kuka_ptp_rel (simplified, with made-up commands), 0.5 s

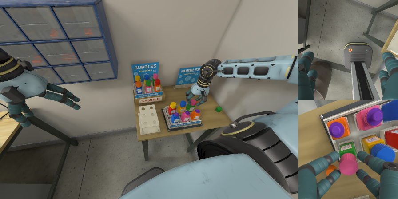R joints 18 113 -37 119 -77 65 140, 340 -447 117, 0 1 -100, 57 82 0, 28, tips 19 -22 131, 19 22 131, -19 22 131, -19 -22 131. L joints 119 44 -94 105 -66 100 -27, 423 153 316, 0 0 -100, 0 -100 0, 112, tips 19 66 131, 19 -66 131, -19 -66 131, -19 66 131. Torso joints 660. Base. Camera 122 -37 577, 58 -30 -76, -46 -89 0

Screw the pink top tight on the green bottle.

R: PTP_REL {A1 2.20, A2 -0.92, A3 -0.80, A4 0.04, A5 -0.63, A6 1.91, A7 -34.20}
R: GRIP(27.4)
R: SET_index({index_x 0.0, index_y -1.5, index_z 0.7})
R: SET_middle({middle_x 0.0, middle_y -1.7, middle_z 0.7})
R: SET_ring({ring_x 0.0, ring_y 0.9, ring_z 0.4})
